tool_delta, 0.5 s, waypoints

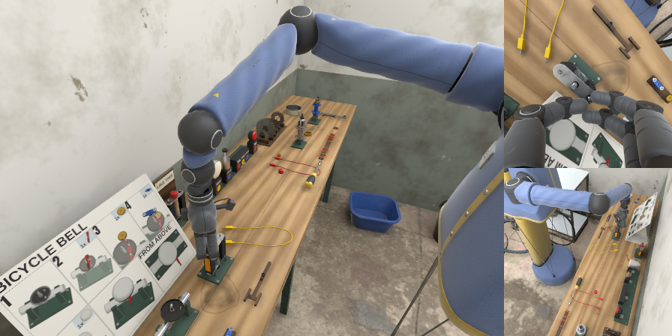R -115 625 559, 0 100 0, 27 0 -96, 0, tips 0 -11 159, 15 14 161, -15 2 156. Base. Camera 736, 1 54 84, 100 -2 0

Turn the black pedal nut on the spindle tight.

R500498500500500520500t500515489i500482490m500495497 B500500500
